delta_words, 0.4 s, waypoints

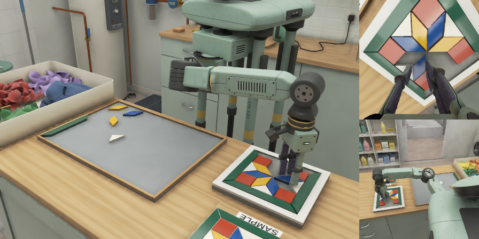R 306 531 719, 1 100 0, -15 0 99, 35. Base. Camera 576, 1 46 89, 100 -1 0

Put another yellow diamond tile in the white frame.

R left 116 up 29 away 76 ccw 15 open 5 B500500500
